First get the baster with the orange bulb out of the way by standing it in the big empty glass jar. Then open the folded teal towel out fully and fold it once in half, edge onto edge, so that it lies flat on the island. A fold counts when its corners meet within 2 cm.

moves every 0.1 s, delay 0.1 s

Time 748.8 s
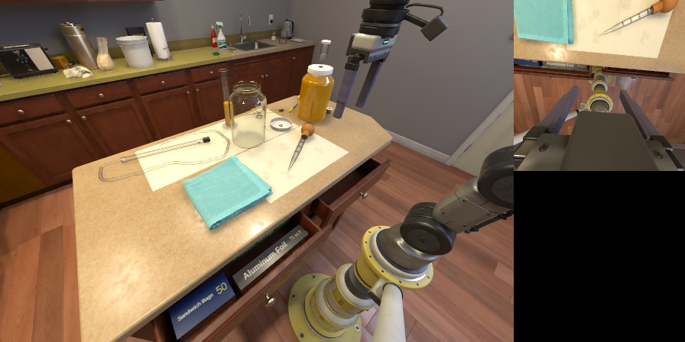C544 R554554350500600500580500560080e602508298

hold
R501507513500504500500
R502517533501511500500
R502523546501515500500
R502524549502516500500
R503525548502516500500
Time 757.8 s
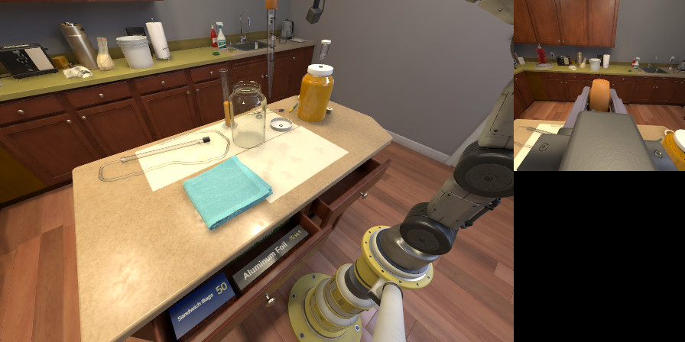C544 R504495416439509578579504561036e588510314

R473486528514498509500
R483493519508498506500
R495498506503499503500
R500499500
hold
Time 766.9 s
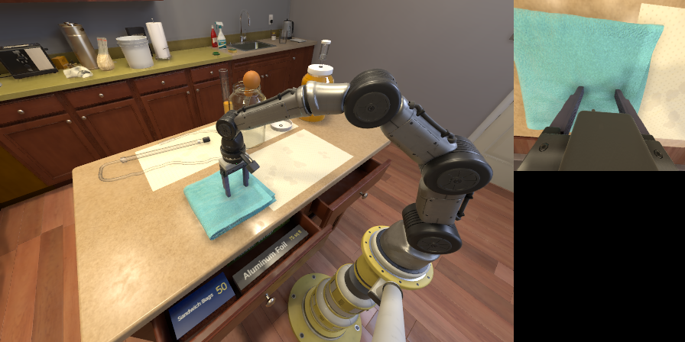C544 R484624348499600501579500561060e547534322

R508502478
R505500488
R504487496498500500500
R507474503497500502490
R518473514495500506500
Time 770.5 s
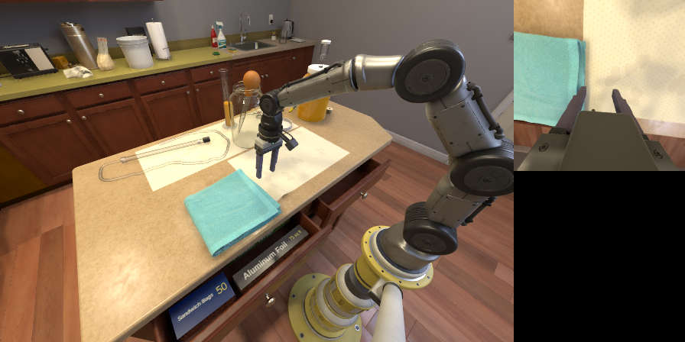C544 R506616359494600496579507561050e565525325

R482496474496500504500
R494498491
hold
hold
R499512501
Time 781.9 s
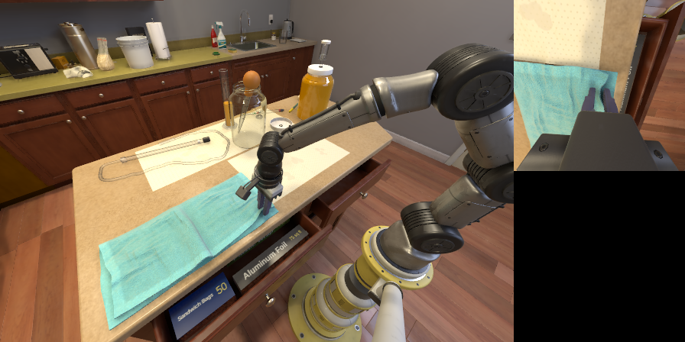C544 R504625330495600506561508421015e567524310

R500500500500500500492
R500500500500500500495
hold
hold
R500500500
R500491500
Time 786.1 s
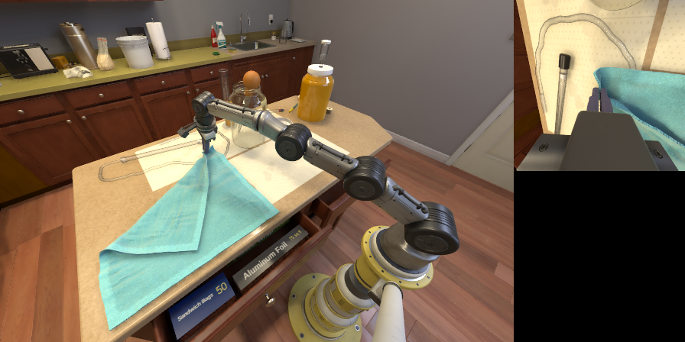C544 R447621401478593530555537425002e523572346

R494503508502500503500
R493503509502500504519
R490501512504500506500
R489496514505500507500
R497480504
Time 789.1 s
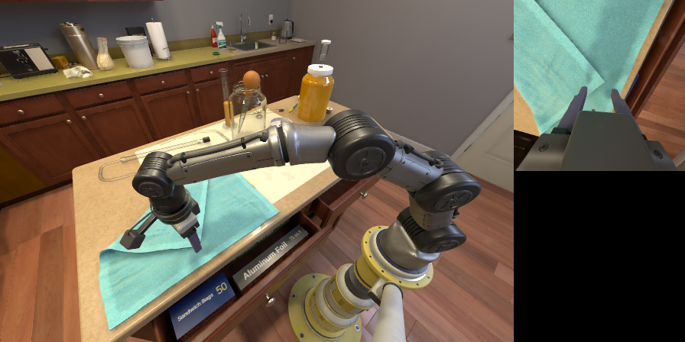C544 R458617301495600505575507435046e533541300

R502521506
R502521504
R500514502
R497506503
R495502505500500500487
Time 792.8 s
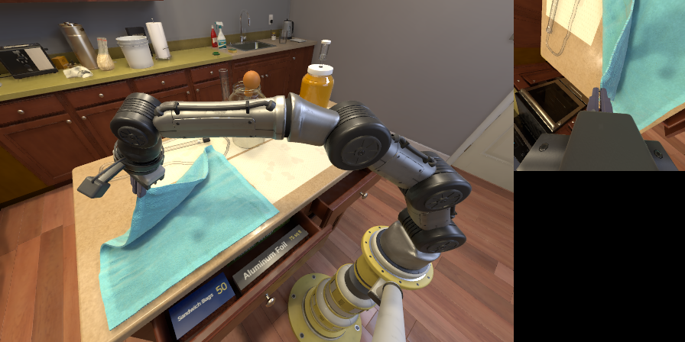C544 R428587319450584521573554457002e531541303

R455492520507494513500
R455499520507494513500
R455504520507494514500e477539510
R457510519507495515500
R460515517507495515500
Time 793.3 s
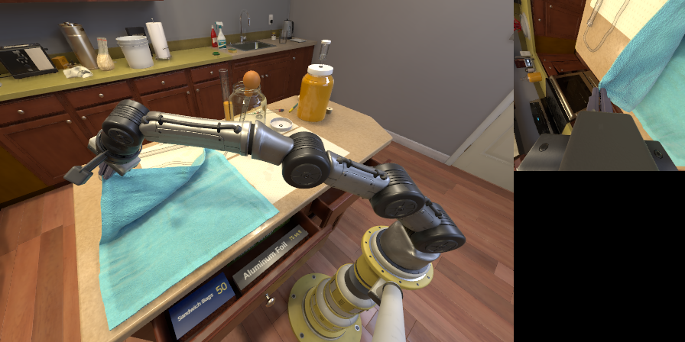C544 R403585330429567524561574473002e518558309

R463520516507494515500e488529510
R467525515507494516500
R471530513507495515500
R476533511507495514500
R482533507506495511500e494541507
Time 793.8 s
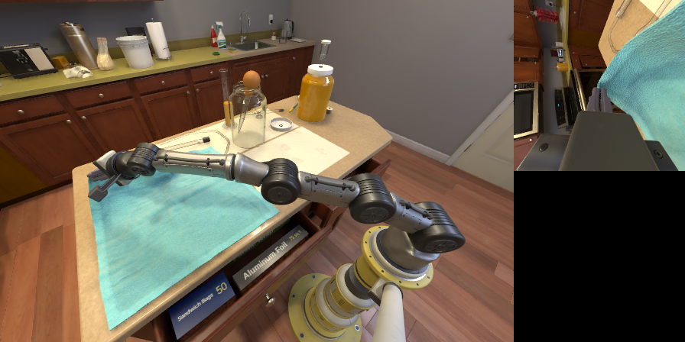C544 R384597339412541523540591489002e511577314

R488532505505495509500
R491532504504496507500
R493529503504496506500
R497517501
R499505501
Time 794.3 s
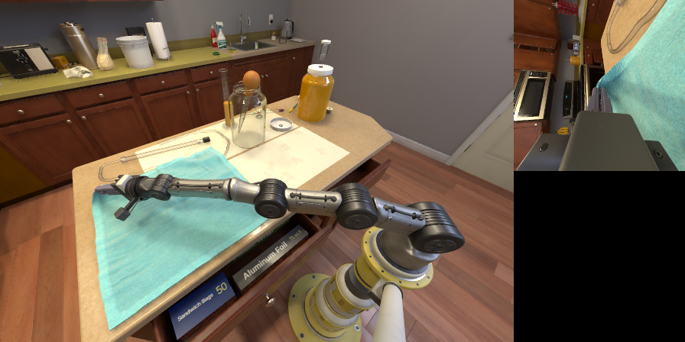C544 R377615342405525518525597501002e508595318

hold
R500501500500500500500
hold
hold
R500500499500500500513
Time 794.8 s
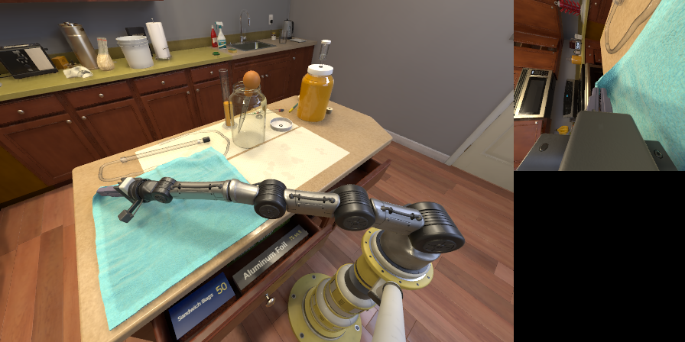C544 R377616342404524518524597502002e508595318

hold
hold
hold
R500499500500500500515
hold
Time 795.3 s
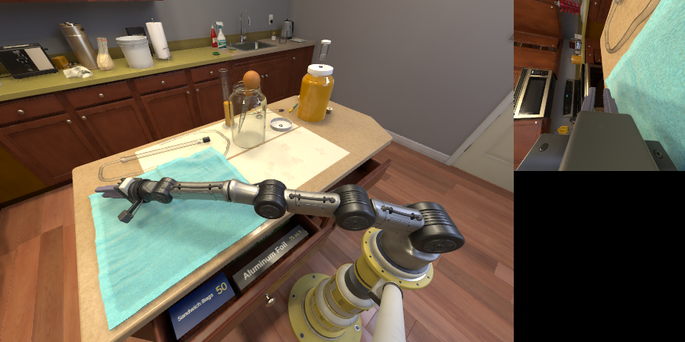C544 R377616342404524517524597502015e508595318

R502499500500500499500
R510494499499500493500
R520487497498500486500
R525484500497500482500
R528488504496500481500
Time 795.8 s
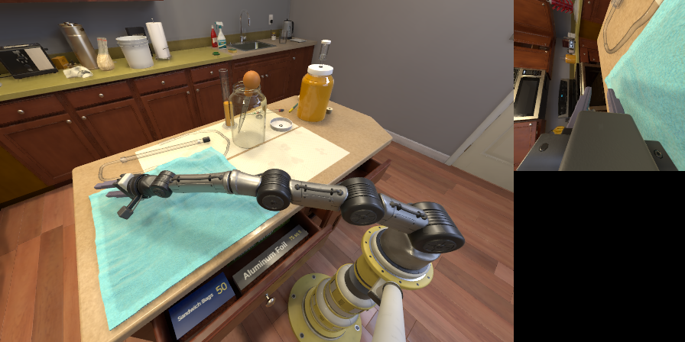C544 R381613341407534517534594500030e511583317

R529489511497500481500
R530489517498499482500
R530494522500497484500
R529497525503494486503
R528503528507491488500
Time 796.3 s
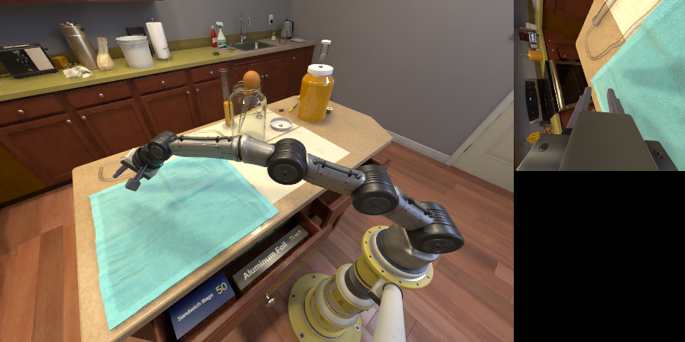C544 R397607348424563514563577498030e516566322

R527504531509488490500
R526506531510487490500
R526507531510487491503
R526506531510487491500
R527506532510487491500
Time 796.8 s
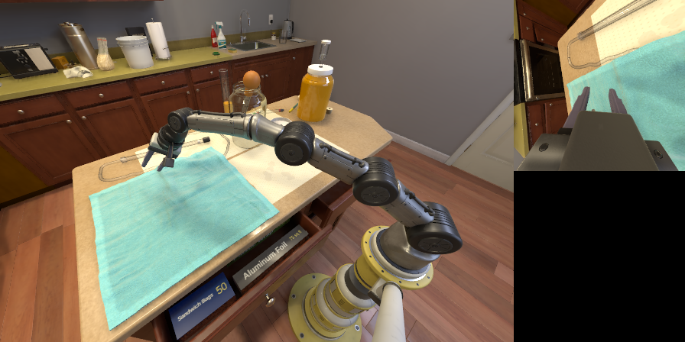C544 R412609365435575510575561525036e521562332

R526506531510487491500
R527506531510487491503
R527506532511487491500
R526506532511487491500
R526506532510487491500
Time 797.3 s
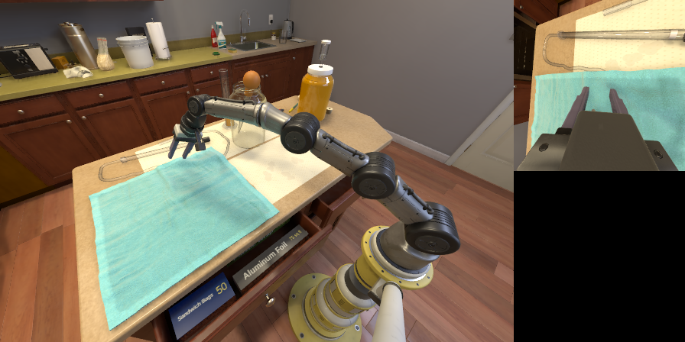C544 R427612382446584510574541554039e525562341

R527506532510487491503
R527506532510487491500
R526506532510487491500
R526505532510487491500
R525505531510487492500
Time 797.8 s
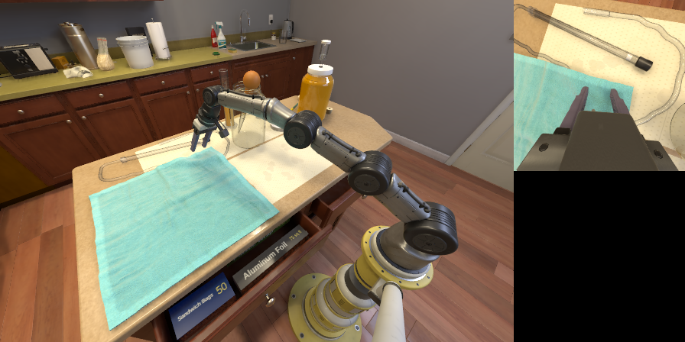C544 R442616400458590514562516577042e528565350

R516504520507492495500
R506501507502498498503
hold
R500500500500500500500
hold
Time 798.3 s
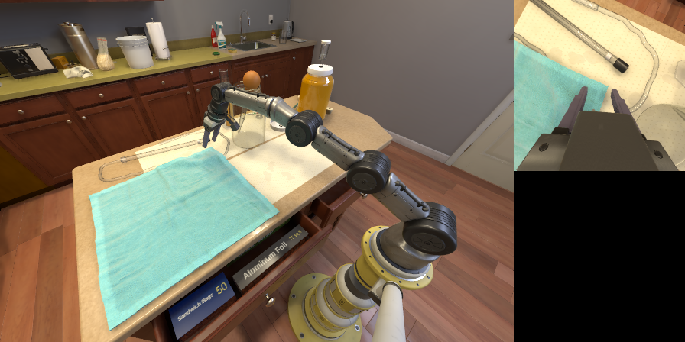C544 R450617409464591518553504585045e530567353

hold
R499512500
R499523500
R500522500
R500514500
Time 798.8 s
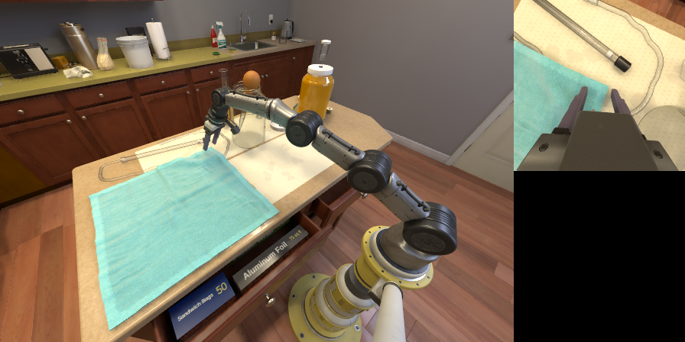C544 R449622409464591518552504585045e530567353

R498507497
R496501494500500500486
R496500493
R496500493500500500490
R496500493500500500490
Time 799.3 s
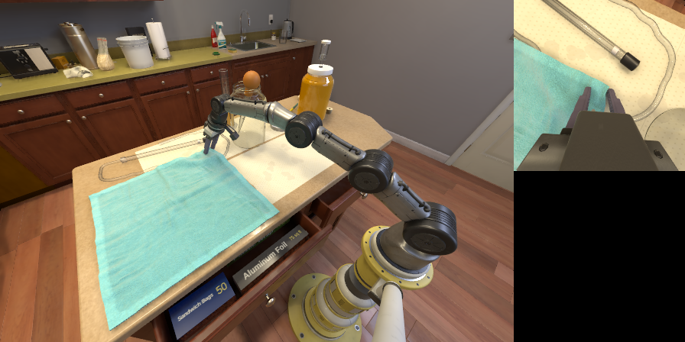C544 R448626407463591518552504585031e530567352

R496500494500500500490
R497500496500500500495
hold
hold
R500501500500500500492
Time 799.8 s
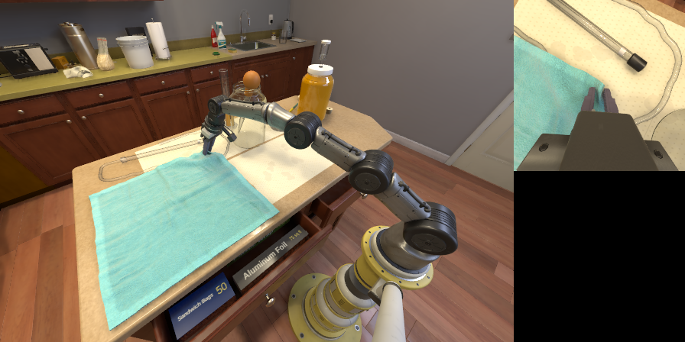C544 R446626404463591518552504585016e529566351

R500501500500500500492
R500500500500500500495
hold
R501498500
R501490500
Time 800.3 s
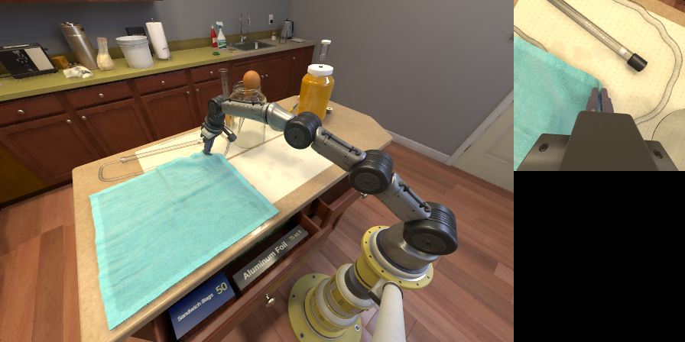C544 R446626404463591518552504585004e529566351

R500482501
R500486500
R500495500
hold
hold
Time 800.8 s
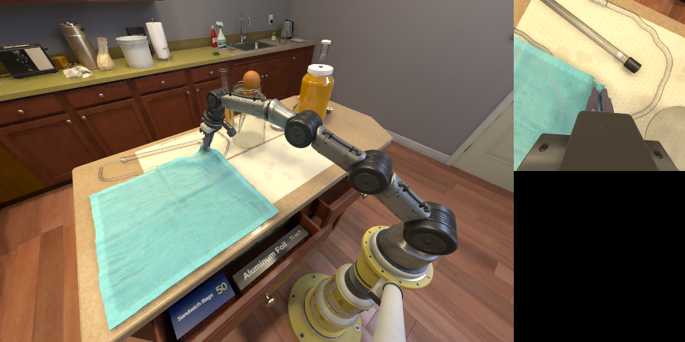C544 R447620404463591518553504585004e529565351

R503490496501492498500
R506480492502485497500
R507475491503483497500
R508477490502482496500
R511476487502482496500
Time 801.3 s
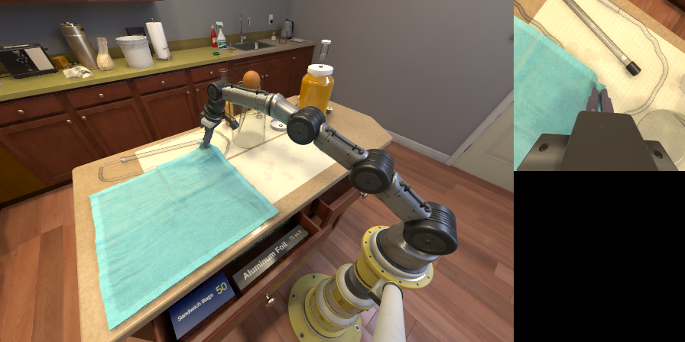C544 R449613402464592514537500593004e530562350

R513475485502482496500
R516474481502482496500
R518476477502482496500
R520476474503482496500
R523479472503482496500
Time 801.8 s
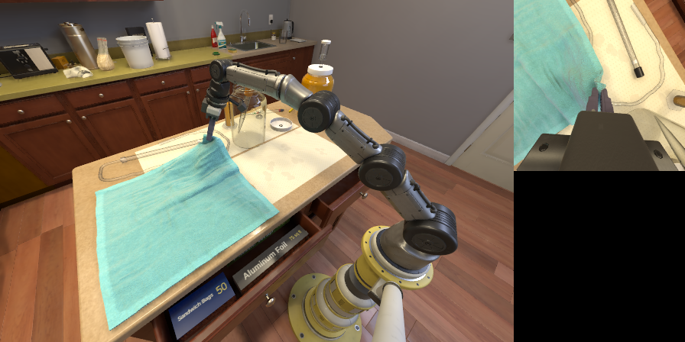C544 R456599392467594506503494600004e536550346

R525481471502482496500
R526484469502482496500
R527488467502482496500
R527490466502482496500
R527494466502482496500
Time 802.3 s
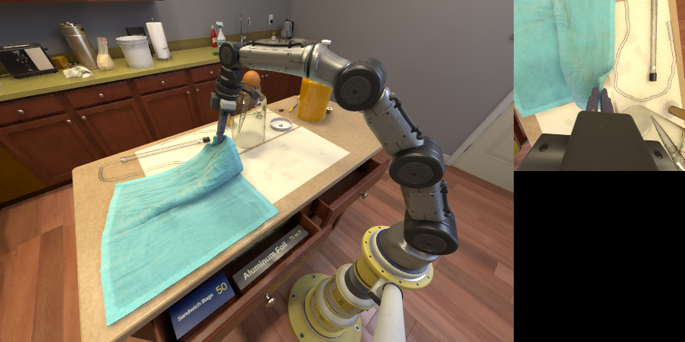C544 R470590375472596501469490594004e548532335

R528497466502483496500
R529501466502483496500
R528504466502482496500
R527508467502482495500
R526511469502482495500
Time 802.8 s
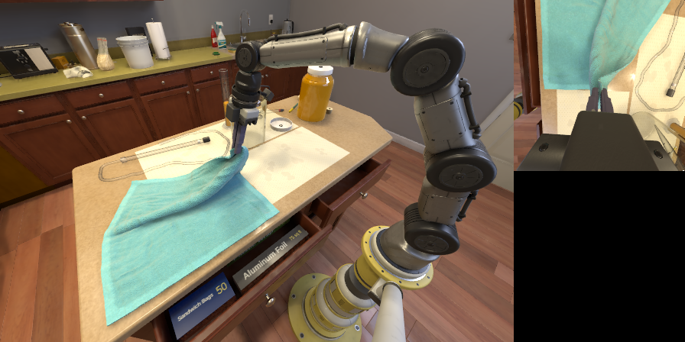C544 R485589356479598497438490578004e562521322

R524514470502482496500
R523517472502482496500
R521520474502482496500
R520523476502482496500
R517525479502482496500
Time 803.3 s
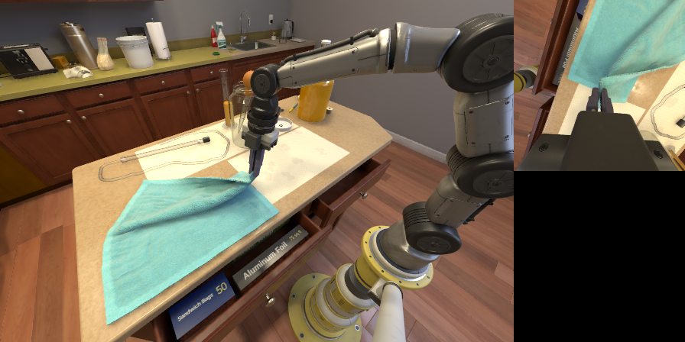C544 R499598340489599496415492552004e570517314

R514527483503482497500
R512529486503483497500
R510531488502483496500
R507532491502482496500
R505530493502483497500
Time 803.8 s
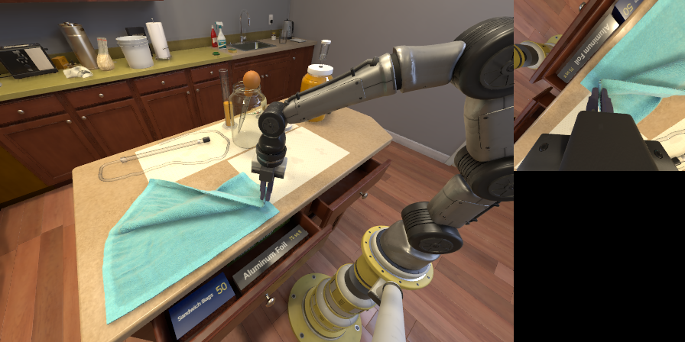C544 R506613330497600498402497521004e570518311

R503518496501490498500
R501506499
hold
hold
hold
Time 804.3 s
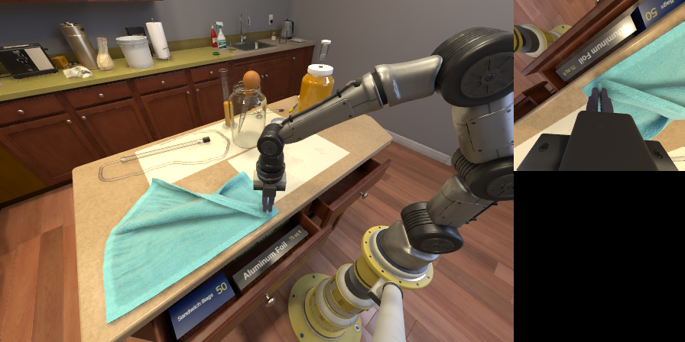C544 R508622329500600500400500505004e567520311

hold
R504501501500500500515
R508503501500500500535
R509504500
R509503500501499500514
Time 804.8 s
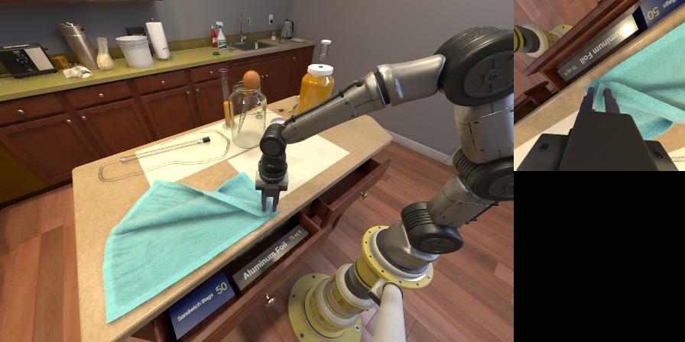C544 R510622329500600500400500505026e568520311

R513499501
R514493501500500500500
R501479500499501500500
R486466500499502500500
R475470502498505501500
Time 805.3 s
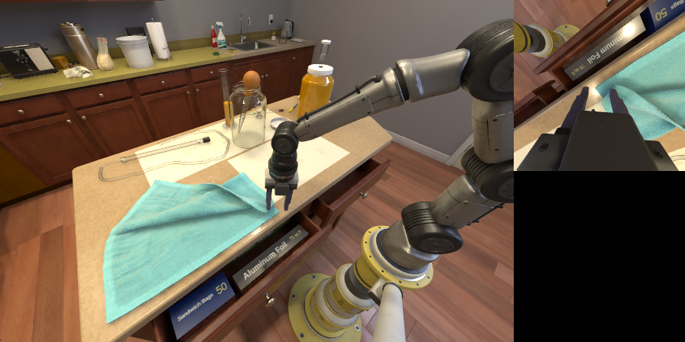C544 R514619329499600500400500505040e573518310

R469483505497509503500
R464494508495513505500
R462500510494516506500
R461503511494517506500
R461503510494516506500
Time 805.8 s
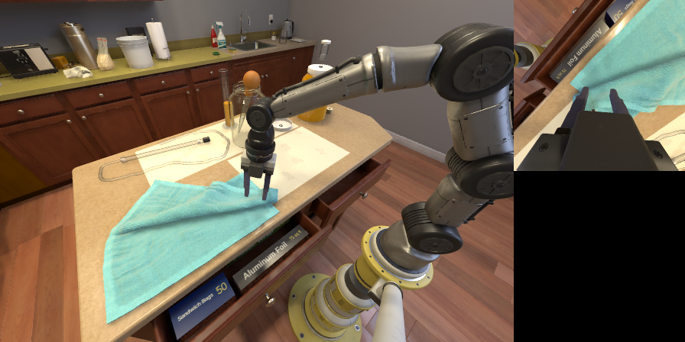C544 R497610332492599493403494525040e565520314

R462503510494516506500
R461503511494517506500
R461503511494517506500
R462503511494516506500
R461502511495516507500
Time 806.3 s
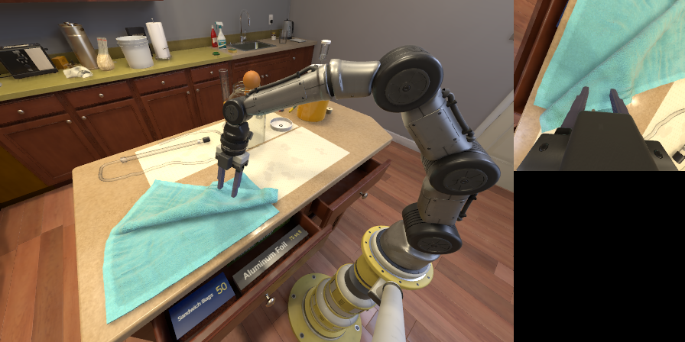C544 R475612338479597486417489555040e552527321

R461502511495516507503
R461503511494516506500
R461503511494517506500
R461502511494517506500
R462502511494516506500
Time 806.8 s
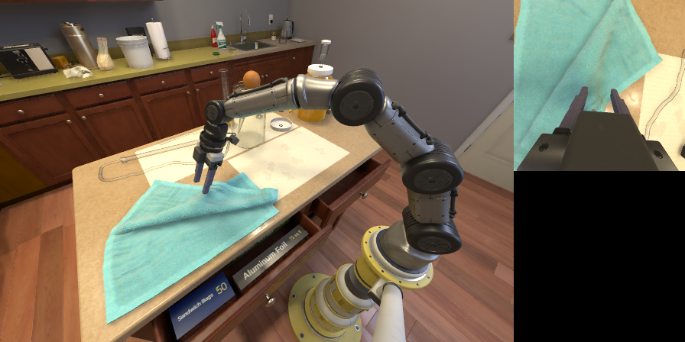C544 R453613345463592485440488579043e541536326

R462502512494516506500
R461502512494516506500
R461502512495516507500
R462502512495517507500
R462502512494517506500
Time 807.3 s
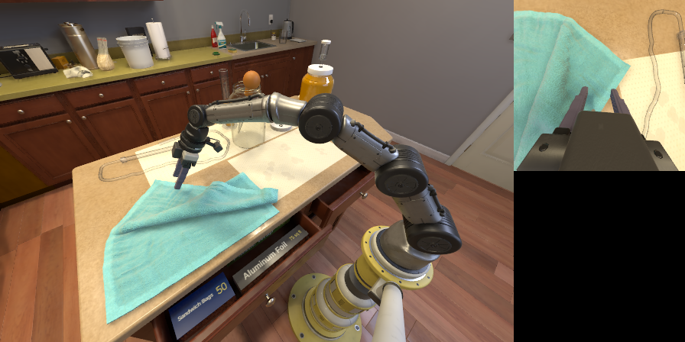C544 R432614351449585489468493595043e530549330

R461502512494516506500
R462502512494516506500
R465502512495515506500
R478501508497510504500
hold
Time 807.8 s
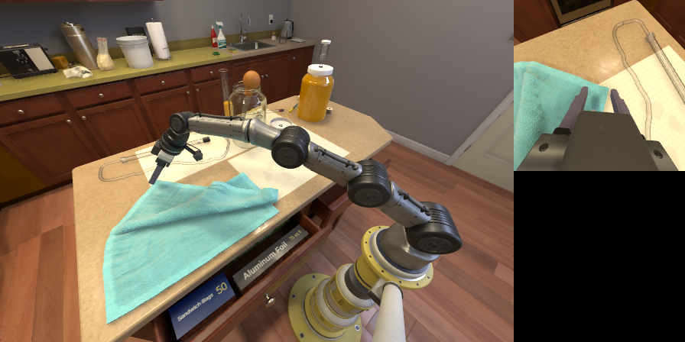C544 R411615358438579498499502600043e518569333

R498499500
hold
hold
R503507500500494501500
R506514499500488502500
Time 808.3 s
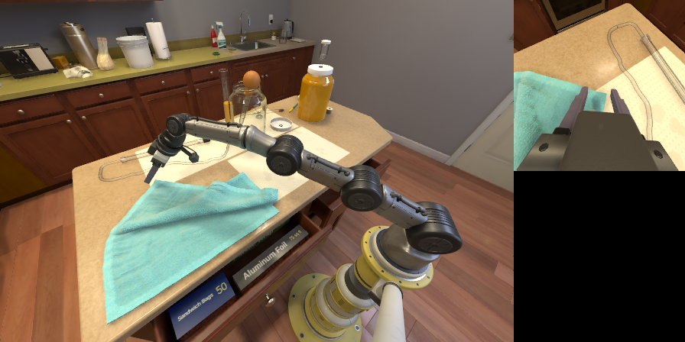C544 R409616359437578499502503600043e516573333

R506516500500488501500
R504515500500491501500
R503515499
R501511499500498500500
R501507497
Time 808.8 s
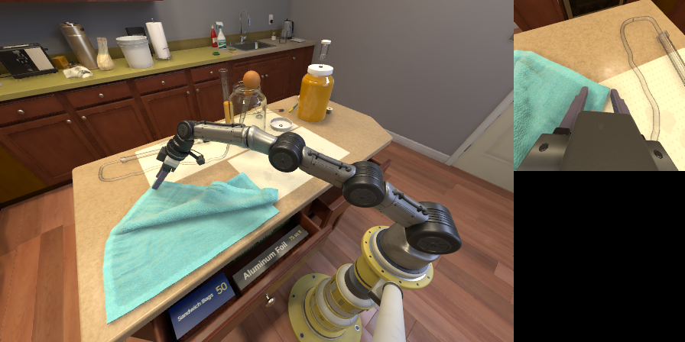C544 R412624358436576488485503599043e518573337

R501502494500500500487
R501500491
R501500491500500500490
R501499491500500500490
R501500492500500500490
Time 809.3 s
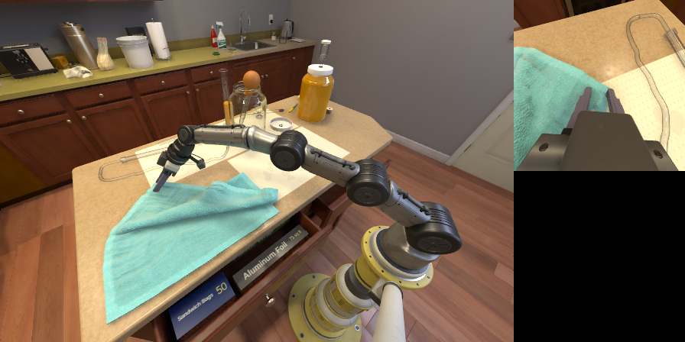C544 R412625355437576488484503599033e519570335

R501500496500500500490
R500500499500500500494
R500500500
R500501500500500499492
R500500500500500499492
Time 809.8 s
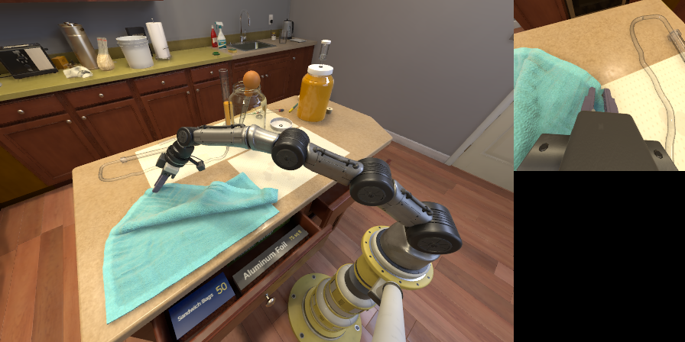C544 R412625353437576488484503599016e519568333

R501502500500500500495
hold
R500500500
R500491500
R500482500
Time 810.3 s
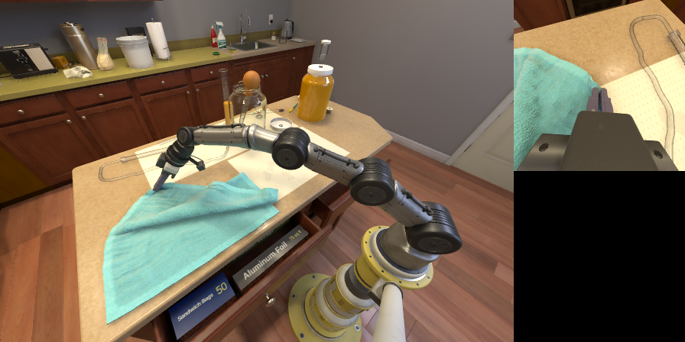C544 R412625353436576488484503599004e519568333

R500485500
R500495500
hold
R500499500499500500500
hold
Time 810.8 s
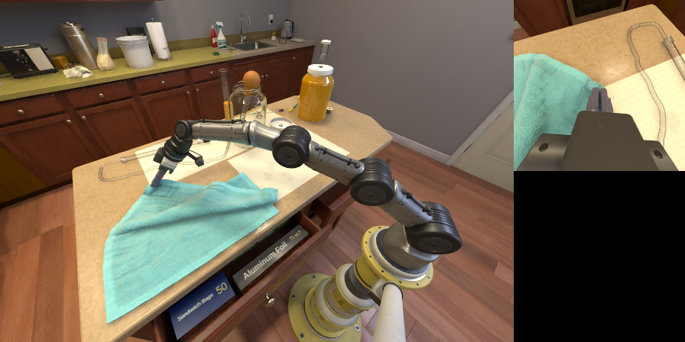C544 R412620353437576488485503599004e520567333

hold
R501483490502497497500
R503465480503494495500
R504460473504494495500
R505466469503495496500
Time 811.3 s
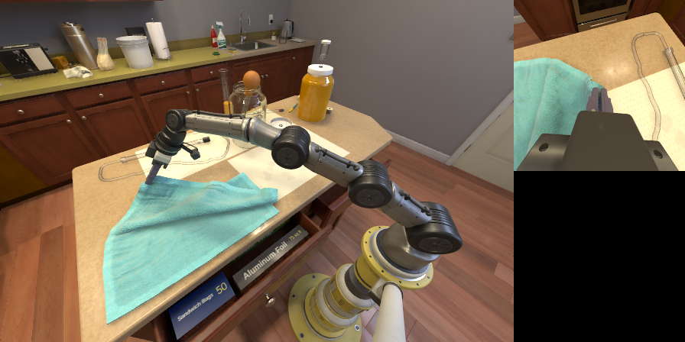C544 R413610347441580487479501598004e519566331

R505469465503495497500
R506472462502495497500
R507477459502495497500
R507483457502496496500
R507487455502496496500
